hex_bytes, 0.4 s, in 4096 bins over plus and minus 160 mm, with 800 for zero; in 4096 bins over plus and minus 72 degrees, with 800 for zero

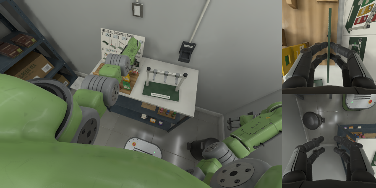R 558 640 128, 0 100 0, -94 0 33, 25, tips 18 -20 147, 18 20 147, -18 21 147, -18 -20 146. L -111 704 664, -25 96 9, 33 -1 94, 0, tips 18 7 146, 18 -9 146, -18 -9 146, -18 7 146. Base. Head 19 61. Camera 790, 0 87 49, 100 0 0

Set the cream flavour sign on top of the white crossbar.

800800800800800800CD580080080080080080080080080080080080080E8047CC800800800FFF8007E67EE8008267DC8008267D28007DD7DB800800800800800
